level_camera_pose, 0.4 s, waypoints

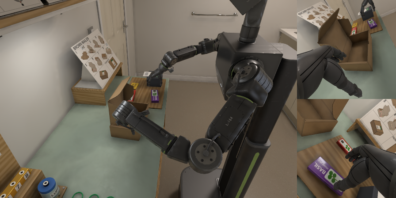R 41 640 1114, 0 100 0, -99 0 -10, 66, tips 12 0 105, 18 79 105, 3 79 105, -10 79 102, -24 80 90. L -88 578 647, 13 98 15, 38 9 -92, 81, tips 13 10 103, 18 -89 104, 3 -89 106, -11 -90 102, -24 -88 86. Base. Camera 1599, 0 56 83, 100 1 0
R510660529500600500401500490066t500500500i500500500m500500500r500500500l500500500 L478645412513598515538509408081t500500500i500500500m500500500r500500500l500500500 B500500500

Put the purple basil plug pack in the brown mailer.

R510681528500600500400500491066t499499500 Ll500500501
